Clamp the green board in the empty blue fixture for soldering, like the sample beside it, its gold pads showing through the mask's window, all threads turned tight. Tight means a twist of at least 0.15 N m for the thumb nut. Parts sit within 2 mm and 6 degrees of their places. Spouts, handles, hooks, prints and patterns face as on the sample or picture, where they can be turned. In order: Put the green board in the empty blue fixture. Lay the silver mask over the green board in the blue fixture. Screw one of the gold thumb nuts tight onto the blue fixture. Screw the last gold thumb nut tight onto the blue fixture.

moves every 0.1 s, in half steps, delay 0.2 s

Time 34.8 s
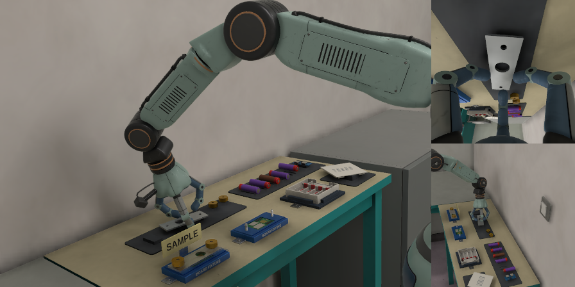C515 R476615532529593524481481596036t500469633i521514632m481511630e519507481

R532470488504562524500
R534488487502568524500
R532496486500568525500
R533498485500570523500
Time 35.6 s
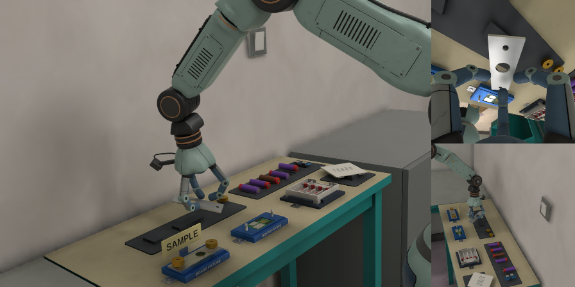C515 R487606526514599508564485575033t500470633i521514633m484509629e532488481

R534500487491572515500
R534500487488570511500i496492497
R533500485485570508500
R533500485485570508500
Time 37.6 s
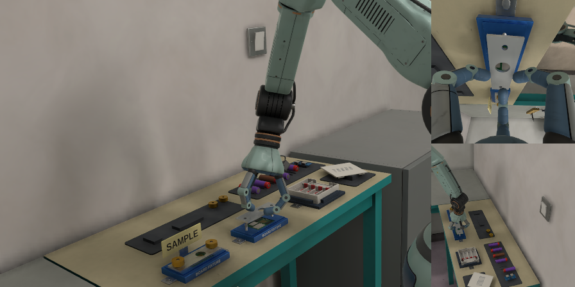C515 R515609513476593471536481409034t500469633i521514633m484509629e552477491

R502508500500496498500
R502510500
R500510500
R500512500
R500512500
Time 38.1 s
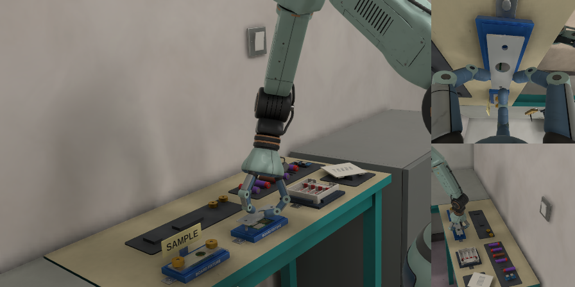C515 R515611513477593471538481410034t500469633i521514633m484509629e551478492

R500510502
R500510500
R500512500
R500510500
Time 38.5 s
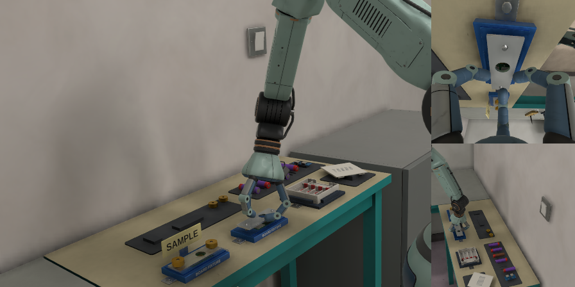C515 R515613513477593471538481410034t500469633i521514633m484509629e550480493

hold
hold
R500500500
hold
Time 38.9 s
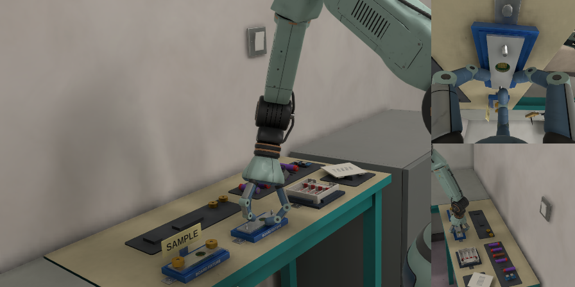C515 R515615513477593471538481410034t500469633i521514633m484509629e550481494

Rt500504498i497495497
R500498500t500501500i499498499
R500496500t500499501i501501500m499501500
R500496500t500497504i503502500m497502500
R500494500t500494507i505503500m495503500
R500492500t500496504i508504504m489506506
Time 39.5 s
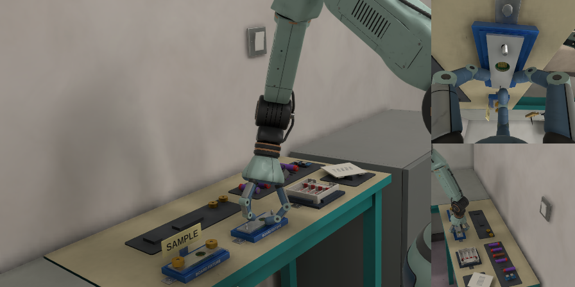C515 R515615513477593471538481409034t500469634i522514633m484509629e550481494

R500488500502498500500t500500498i506503503m489506506
R499476502502494501500i504501502m491505505
R496464509505482505500t500501498
R489472530517450510500
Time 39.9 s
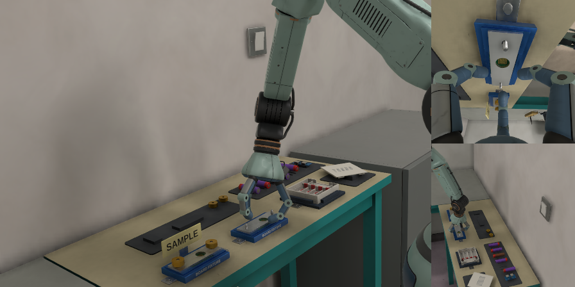C515 R515613513478593471539481410049t500465638i528518636m475514634e550479493

R483488546526420514500t500499501
R479496555529406517500
R477498557527404518500
R477500557527400516500
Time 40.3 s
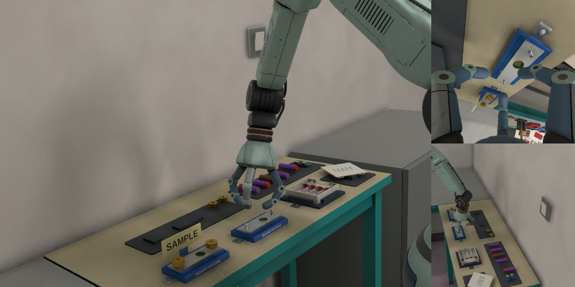C515 R512608521481595475575498434053t500465636i530518636m470517636e551478491

R479500555526400512500
R479500555525402510500
R479500555525400510500
R479500555523400509500
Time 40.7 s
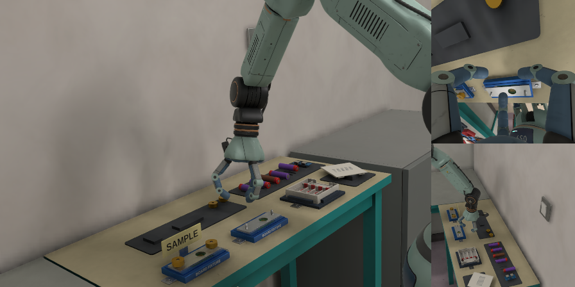C515 R507608534487597482599514506053t500465636i530518636m470517636e548482494

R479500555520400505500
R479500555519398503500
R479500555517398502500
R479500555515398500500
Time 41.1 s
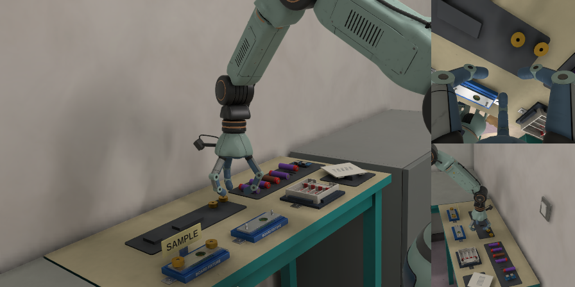C515 R503608546493599490565513575053t500465636i530518636m470517636e545488497

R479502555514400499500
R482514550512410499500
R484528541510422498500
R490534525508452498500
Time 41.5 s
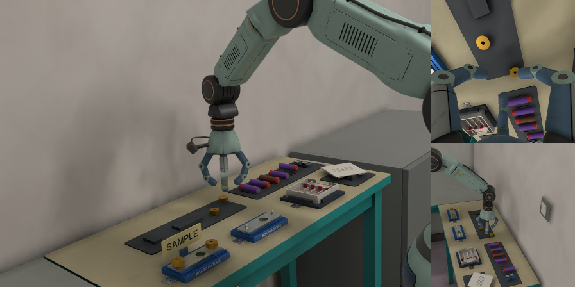C515 R499608557498600496503504600053t500465636i530518636m470517636e542496501

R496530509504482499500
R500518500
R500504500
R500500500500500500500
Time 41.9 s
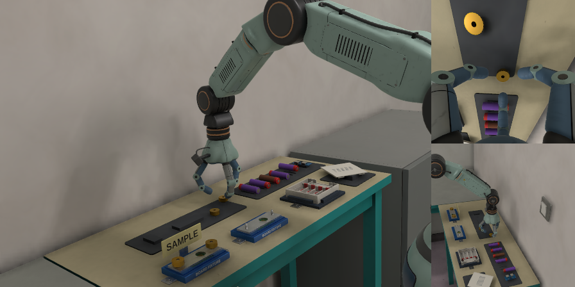C515 R497615563500600500464500593053t500465636i530518636m470517636e540504504

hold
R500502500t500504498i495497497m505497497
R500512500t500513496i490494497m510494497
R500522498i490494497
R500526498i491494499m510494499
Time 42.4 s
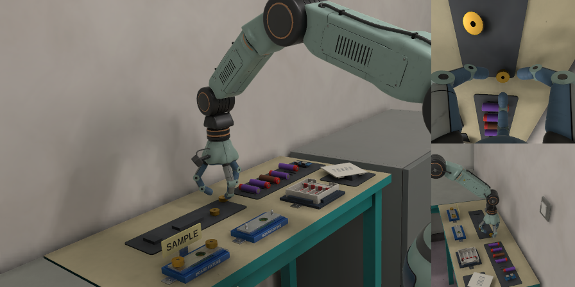C515 R497615563500600500464500593048t500467635i528516634m473516634e540504504

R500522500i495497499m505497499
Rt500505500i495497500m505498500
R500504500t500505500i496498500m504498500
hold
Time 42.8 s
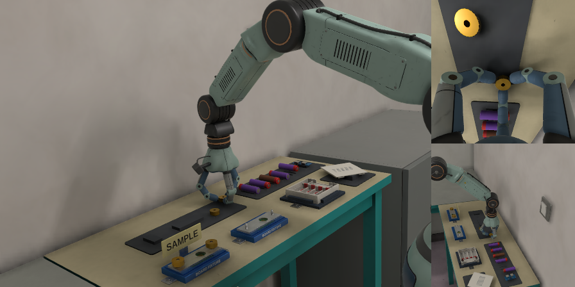C515 R497620563500600500464500593026t500478633i518510633m483510632e539507505

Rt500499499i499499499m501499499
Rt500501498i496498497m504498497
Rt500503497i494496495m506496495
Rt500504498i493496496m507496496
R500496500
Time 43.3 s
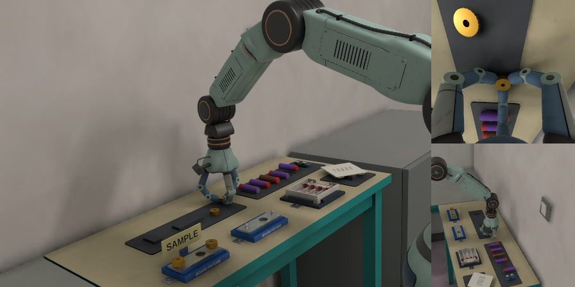C515 R497620563500600500464500593021t500480632i516509633m485509632e539508505

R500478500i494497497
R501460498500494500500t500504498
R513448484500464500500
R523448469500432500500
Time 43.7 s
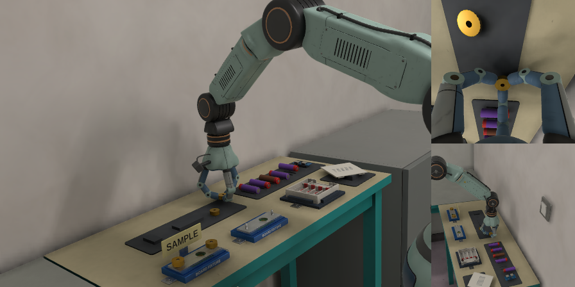C515 R497617563500600500464500593019t500481632i515508632m485508632e539507505

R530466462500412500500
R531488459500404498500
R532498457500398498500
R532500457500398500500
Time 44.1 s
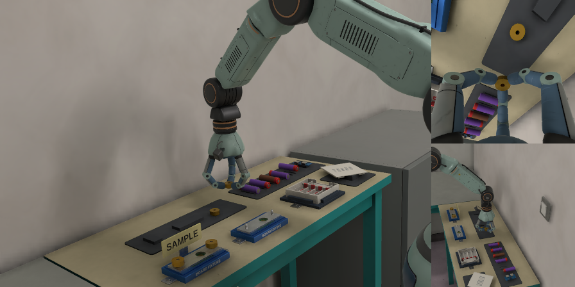C515 R502609556500600500421500561019t500481632i515508632m485508632e542495500

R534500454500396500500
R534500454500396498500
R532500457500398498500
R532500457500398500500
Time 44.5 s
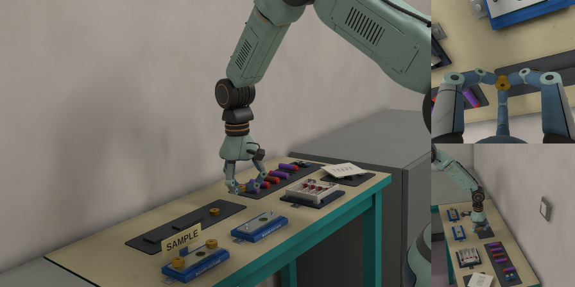C515 R509609546500600500401500488019t500481632i515508632m485508632e545486495

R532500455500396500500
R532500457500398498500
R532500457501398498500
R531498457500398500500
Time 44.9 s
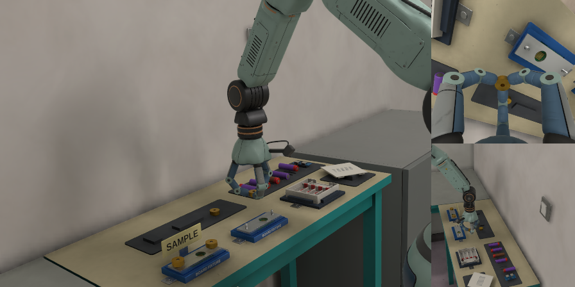C515 R516609537500600500438500422019t500481632i515508632m485508632e548480491

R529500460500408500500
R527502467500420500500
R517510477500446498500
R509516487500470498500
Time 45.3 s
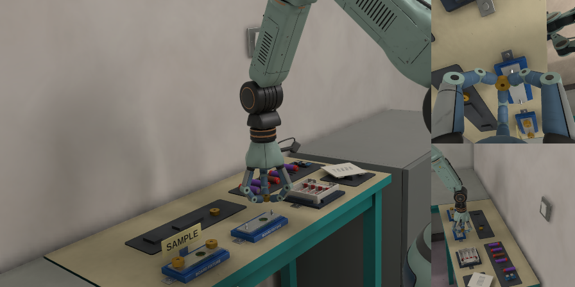C515 R523609527500600500506500400019t500481632i515508632m485508632e550475487

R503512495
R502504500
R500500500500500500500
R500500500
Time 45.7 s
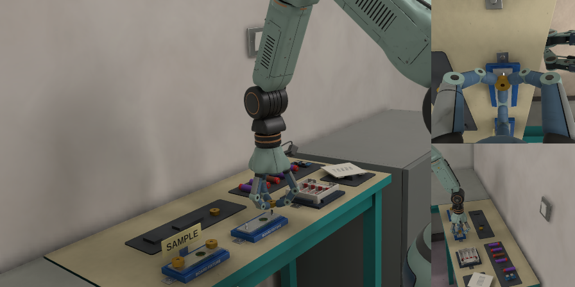C515 R525611525501600500526500403019t500481632i515508632m485508632e550474486

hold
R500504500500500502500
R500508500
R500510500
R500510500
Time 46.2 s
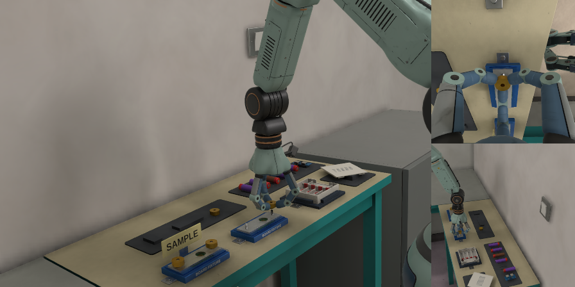C515 R525612525500600500526500403019t500481632i515508632m485508632e550475487

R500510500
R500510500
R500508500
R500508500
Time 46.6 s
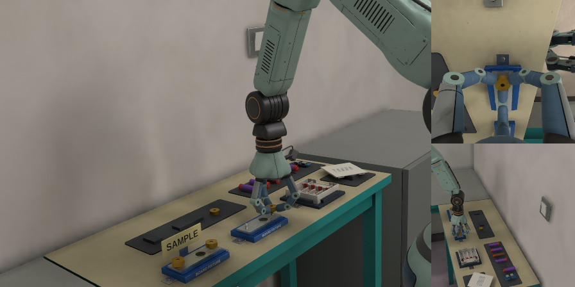C515 R525614525500600500526500403019t500481632i515508632m485508632e549476488

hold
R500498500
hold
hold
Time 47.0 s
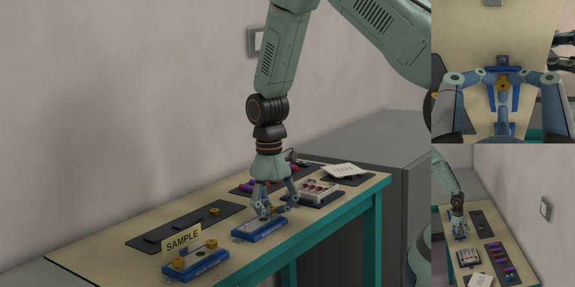C515 R525615525500600500526500403019t500481631i515508632m485508632e549477488

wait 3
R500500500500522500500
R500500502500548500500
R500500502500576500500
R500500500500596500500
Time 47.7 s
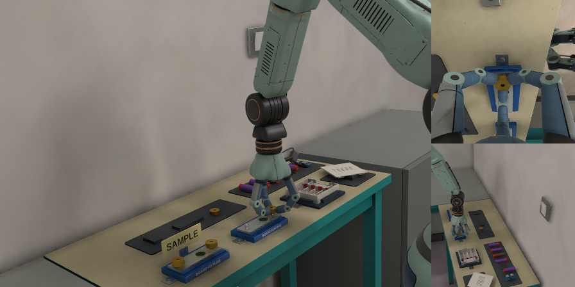C515 R525615525500600500520500402019t500481632i515508632m485508632e549477488

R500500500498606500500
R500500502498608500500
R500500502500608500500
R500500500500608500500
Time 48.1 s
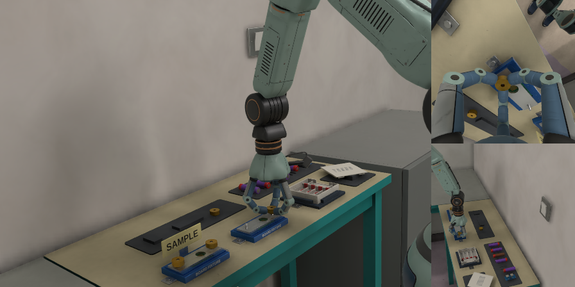C515 R525615525500600500453500411019t500481632i515508632m485508632e549477488

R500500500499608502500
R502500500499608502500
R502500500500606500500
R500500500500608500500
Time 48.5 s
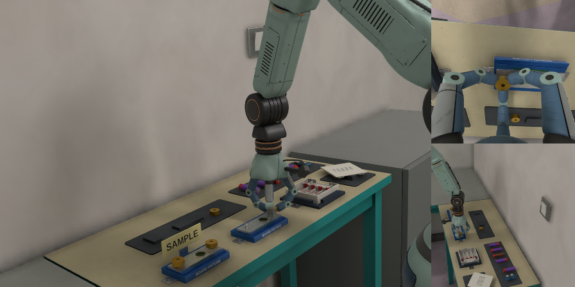C515 R525615525500600500403500474019t500481632i515508632m486508632e549477488

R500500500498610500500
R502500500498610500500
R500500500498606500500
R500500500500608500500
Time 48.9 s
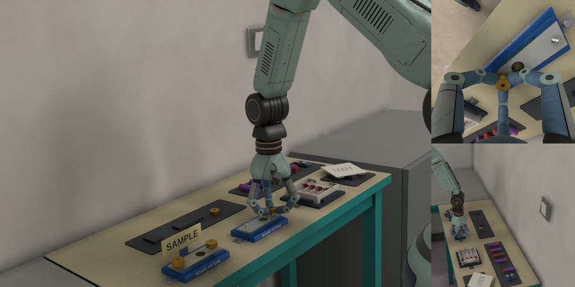C515 R525615525500600500410500544019t500482632i515508632m486508632e549477488

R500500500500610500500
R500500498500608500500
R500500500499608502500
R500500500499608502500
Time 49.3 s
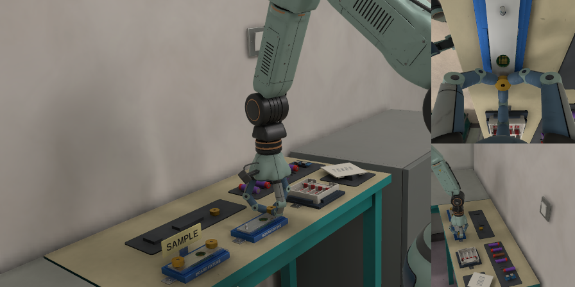C515 R525615525500600500472500596019t500482632i515508632m486509632e549477488

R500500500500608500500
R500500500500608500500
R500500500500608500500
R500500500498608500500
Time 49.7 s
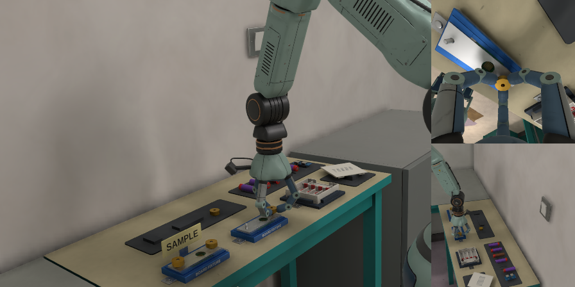C515 R525615525500600500560500580019t500481632i515508632m486508632e549477488

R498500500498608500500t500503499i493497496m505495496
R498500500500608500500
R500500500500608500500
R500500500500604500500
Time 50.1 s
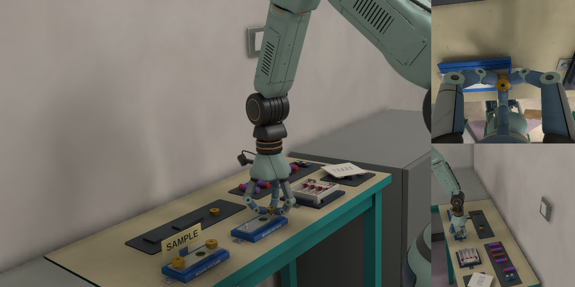C515 R525615525500600500599500511019t500481632i515508632m485508632e549477488

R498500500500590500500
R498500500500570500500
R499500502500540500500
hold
